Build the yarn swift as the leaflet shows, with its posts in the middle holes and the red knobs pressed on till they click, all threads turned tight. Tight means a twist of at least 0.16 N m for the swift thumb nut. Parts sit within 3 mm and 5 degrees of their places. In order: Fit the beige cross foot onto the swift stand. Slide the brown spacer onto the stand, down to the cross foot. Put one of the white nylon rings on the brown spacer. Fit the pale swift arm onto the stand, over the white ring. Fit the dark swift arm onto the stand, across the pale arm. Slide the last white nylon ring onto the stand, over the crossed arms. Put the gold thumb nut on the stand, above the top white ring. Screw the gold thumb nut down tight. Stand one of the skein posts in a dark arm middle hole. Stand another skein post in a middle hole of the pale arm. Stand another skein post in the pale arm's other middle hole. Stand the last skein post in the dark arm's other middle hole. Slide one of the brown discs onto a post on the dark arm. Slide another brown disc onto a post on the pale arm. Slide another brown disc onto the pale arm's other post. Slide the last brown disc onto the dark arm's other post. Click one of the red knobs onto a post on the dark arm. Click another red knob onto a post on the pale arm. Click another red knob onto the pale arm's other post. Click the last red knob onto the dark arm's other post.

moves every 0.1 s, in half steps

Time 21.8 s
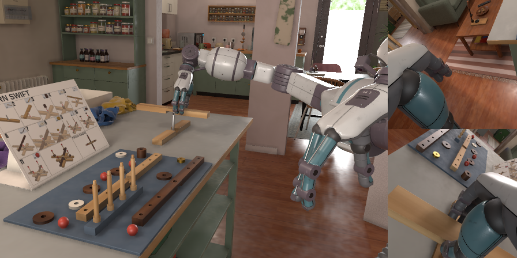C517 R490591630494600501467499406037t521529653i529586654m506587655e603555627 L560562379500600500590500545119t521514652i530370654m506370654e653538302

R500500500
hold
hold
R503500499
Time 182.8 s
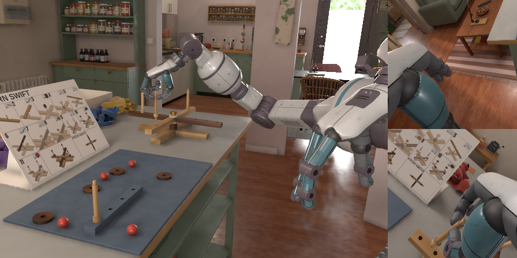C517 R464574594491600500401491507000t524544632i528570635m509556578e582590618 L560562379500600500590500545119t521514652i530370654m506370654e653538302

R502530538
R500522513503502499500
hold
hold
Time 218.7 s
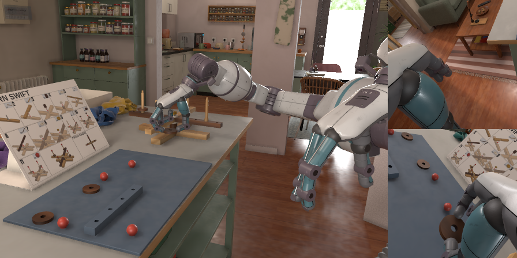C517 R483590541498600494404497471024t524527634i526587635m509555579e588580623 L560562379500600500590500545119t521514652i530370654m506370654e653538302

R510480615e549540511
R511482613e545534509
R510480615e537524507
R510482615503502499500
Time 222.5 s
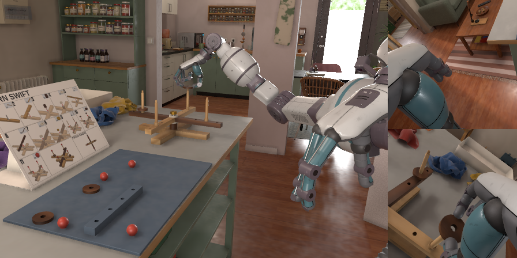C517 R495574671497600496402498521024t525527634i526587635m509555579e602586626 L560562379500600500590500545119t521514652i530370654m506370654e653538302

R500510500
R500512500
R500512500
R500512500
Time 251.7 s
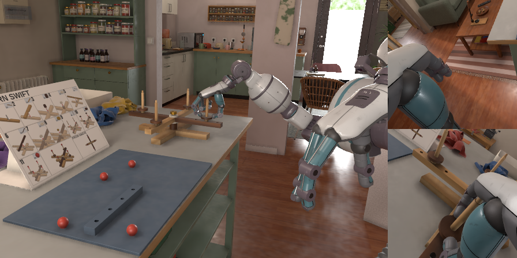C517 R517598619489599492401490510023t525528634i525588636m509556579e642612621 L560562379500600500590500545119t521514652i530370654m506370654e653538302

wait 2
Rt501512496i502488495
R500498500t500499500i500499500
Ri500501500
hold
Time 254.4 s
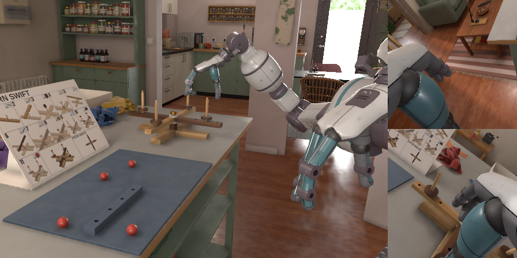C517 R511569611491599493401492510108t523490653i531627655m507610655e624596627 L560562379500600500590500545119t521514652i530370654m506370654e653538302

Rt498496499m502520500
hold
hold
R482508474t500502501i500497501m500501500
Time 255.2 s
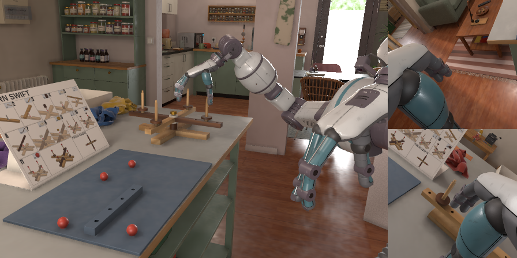C517 R501574597492599494401492510104t522496654i533619655m509622654e618593627 L560562379500600500590500545119t521514652i530370654m506370654e653538302

R434532407502500496500t500510500i500490500m500490500e449460502
R435532406t500510500i500490500m500489500e444460499
R433532406503500499500t500510500i501489500m500489500e437460495
R434534407504500497500t500510500i501490500m500489500e431458492
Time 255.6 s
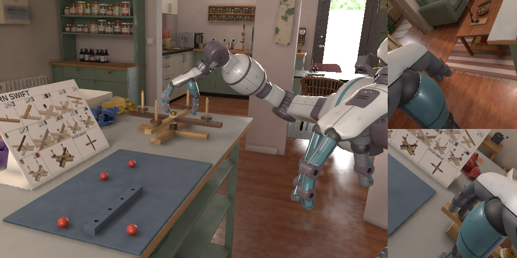C517 R488581578494600495401495510079t522508654i533606655m509609655e606584627 L560562379500600500590500545119t521514652i530370654m506370654e653538302

R434532407t500509500i500489500m500489500e427454488
R434532407503498499500t500509500i500489500m500489500
R433530409503498499500t500509500i500489500m500489500
R434532407504500497500t500509500i500489500m500489500
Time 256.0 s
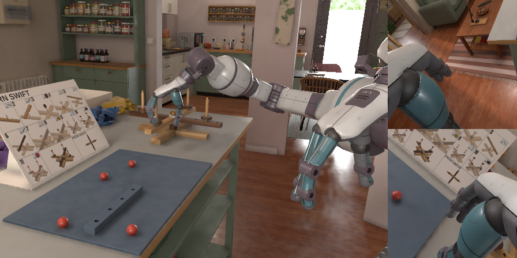C517 R475588559497600497400497509053t522520654i534592655m509594655e590575624 L560562379500600500590500545119t521514652i530370654m506370654e653538302

R433532406t500509500i500494500m500489500
R433534406501500498500t500510500i500495500m500495500
R433534409503500499500t500504500m500496500
R436538413503500499500t500504500
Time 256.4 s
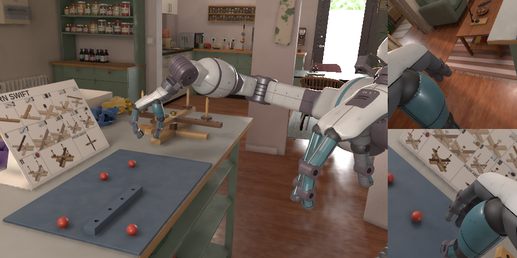C517 R461595541499600499400499509034t522530654i534584655m509585655e571564616 L560562379500600500590500545119t521514652i530370654m506370654e653538302

R442544418t500502499i500498499m500497499
R459550441500498500500t500507498i499496499m500496499
R475548466t500501500i499500500m500500501
R489532487i500501501m500501501
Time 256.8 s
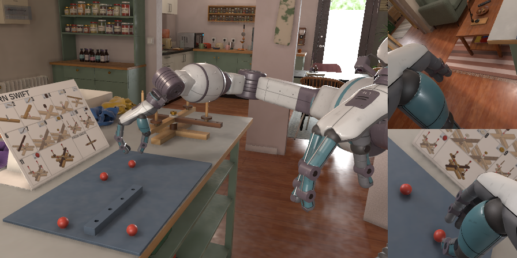C517 R452604528501600500400501508026t522535652i533581654m509582654e560559608 L560562379500600500590500545119t521514652i530370654m506370654e653538302

hold
hold
hold
R500520500
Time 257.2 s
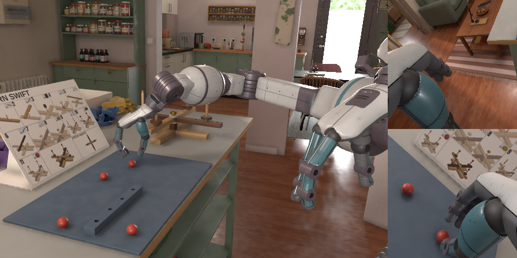C517 R452606527500600500400500508030t522532653i534583655m509583655e560559608 L560562379500600500590500545119t521514652i530370654m506370654e653538302

R500542500500502500500t500503500i500497500m500497500
R502550501t500506500i500493500m500494500e501512503
R500538500e501512503
R500520500t500505500i500493500m500494500
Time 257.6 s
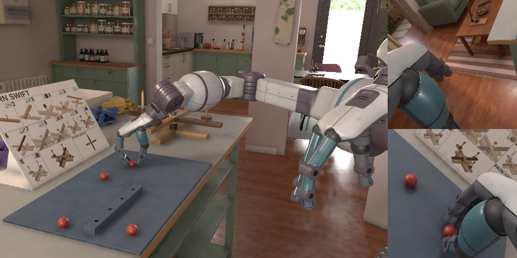C517 R452614527500600500400500509020t522537653i534577655m509578655e560561608 L560562379500600500590500545119t521514652i530370654m506370654e652539302

Rt500505500i500493500m500494500
Rt500501499i500498499m500499499
Rt501515495i499493497m499494496
R500502500t503530489i498487494m499488493
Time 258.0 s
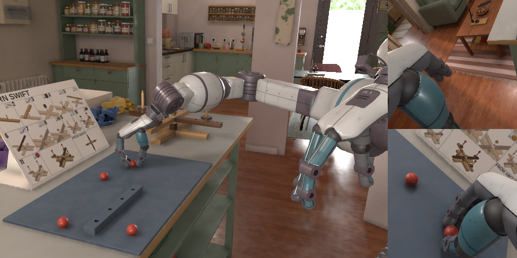C517 R452615527500600500400500509016t522538653i534574655m509576654e560561608 L560562379500600500590500545119t521514652i530370654m506370654e652538302

Rt504538484i497482493m499483492
R502498501t504535485m499482492
R500478509
R498458520
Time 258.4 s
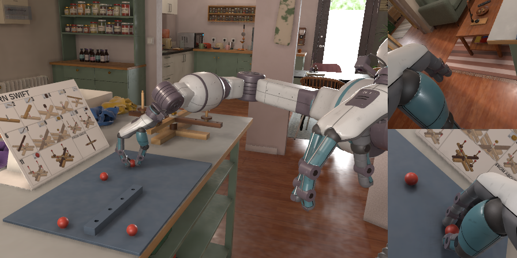C517 R452614528500600500400500509012t522542652i535573654m509576654e560561609 L560562379500600500590500545119t521514652i530370654m506370654e653539302

R496442548500502500500m499481491
R495440577500504500500
R493444596499508502500
R494454604500512500500
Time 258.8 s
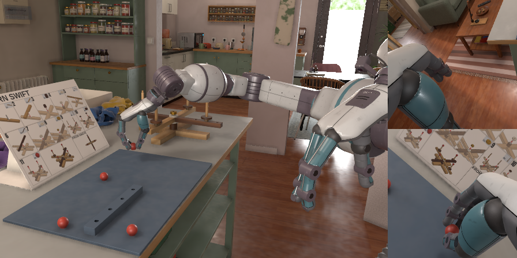C517 R451602541499600500401499512012t522542652i535573654m508576654e566563613 L560562379500600500590500545119t521514652i530370654m506370654e653539302

R492460607500516500500
R491460604502516501500e527510517
R493460605502516501500e525508513
R493458605502518501500e522506514
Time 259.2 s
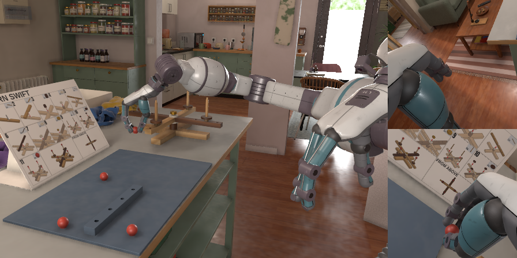C517 R449593563499600500403499523012t522542652i535573654m508576654e572565616 L560562379500600500590500545119t521514652i530370654m506370654e653538302

R492462607500518500500e518506512
R490462606502516501500e515506510
R492462607502516501500e511504508
R493460605502516501500e509502505
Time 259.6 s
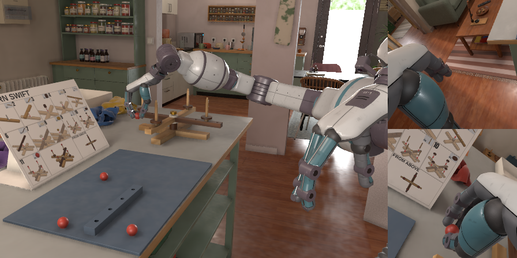C517 R447585585498600500406498534012t522542652i535573654m508576654e576567618 L560562379500600500590500545119t521514652i530370654m506370654e653538302

R493458605502516501500e504498502
R493460605502518501500
R491460604502518501500
R491460604504516502500
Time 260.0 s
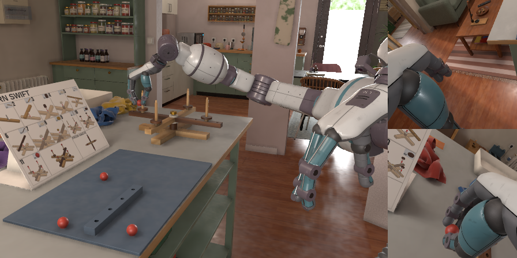C517 R446577607498600499411498545012t522542652i535573654m508576654e576566618 L560562379500600500590500545119t521514652i530370654m506370654e653538302

R491460604504516502500
R493458605503516504500
R492458607501516503500
R490462606502514501500t503533486i496482493
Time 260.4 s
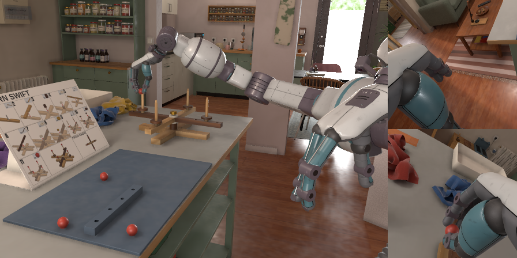C517 R444569629496600500416497555012t522542652i535573654m508576654e573564617 L560562379500600500590500545119t521514652i530370654m506370654e653538302

R491472600504510502500
R491486591504506502500
R494506565
R495518534
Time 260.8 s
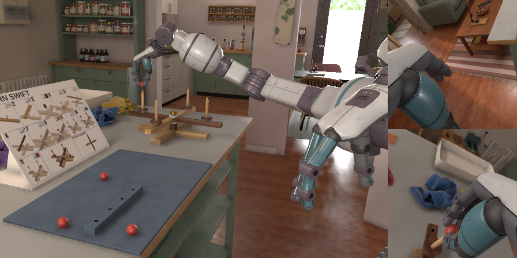C517 R443565647496600500419497559012t522542652i535572654m508576654e569560615 L560562379500600500590500545119t521514652i530370654m506370654e653538302

R498518512
R498508504
hold
hold
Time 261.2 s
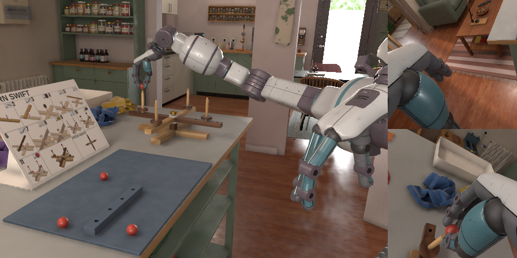C517 R443568648496600501419496559012t522542652i535572654m508576654e570561615 L560562379500600500590500545119t521514652i530370654m506370654e653538302

hold
hold
R500506500
R501512498
R501514498
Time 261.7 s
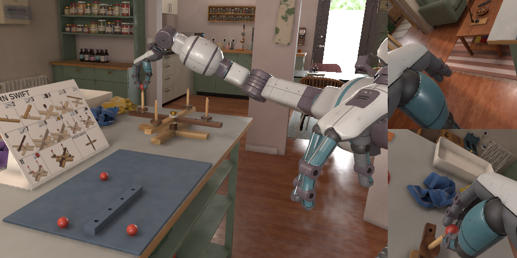C517 R443569648496600501419496559012t522542652i535572654m508576654e571561615 L560562379500600500590500545119t521514652i530370654m506370654e653538302

R498512499
R498514499
R500516500
hold
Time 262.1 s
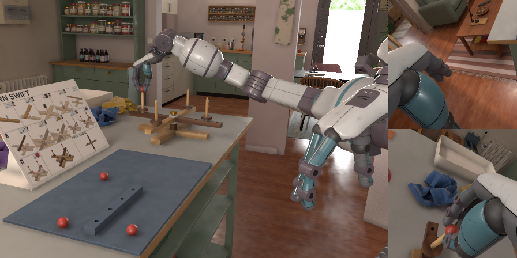C517 R442572648496600501419496559012t522542652i535572654m508576654e571562616 L560562379500600500590500545119t521514652i530370654m506370654e653538302

hold
hold
R495506502498500495500
R491514504496500491500
